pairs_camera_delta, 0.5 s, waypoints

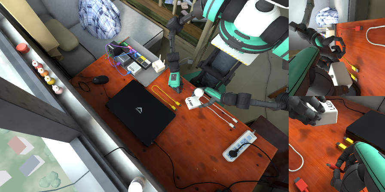R 241 -40 941, 50 50 70, -36 86 -36, 0, tips 18 38 106, 19 55 108, 7 43 65, -9 41 58, -21 41 53. L 301 27 814, -62 48 62, 27 87 -41, 55, tips 17 -13 124, 22 -83 125, 4 -83 125, -13 -79 122, -27 -78 109. Base. Camera 878, -3 -41 -91

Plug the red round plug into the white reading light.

R: position x=-51 y=+51 z=-89 rotation rx=-1.6 ry=-11.7 rz=-17.7 thumb thumb_x=+3 thumb_y=+18 thumb_z=-12 index index_x=+5 index_y=-20 index_z=-15 middle middle_x=+0 middle_y=+1 middle_z=-3 ring ring_x=-1 ring_y=+3 ring_z=-3 little little_x=+0 little_y=+1 little_z=-2 | L: position x=-9 y=-5 z=+1 rotation rx=+0.1 ry=+1.4 rz=+3.4 grip=-14 thumb thumb_x=+4 thumb_y=-57 thumb_z=-25 index index_x=-1 index_y=+34 index_z=-9 middle middle_x=+0 middle_y=+20 middle_z=-6 ring ring_x=+1 ring_y=+8 ring_z=-1 little little_x=+0 little_y=+0 little_z=+0 | base forward=+0 left=+0 turn_left=+0.0
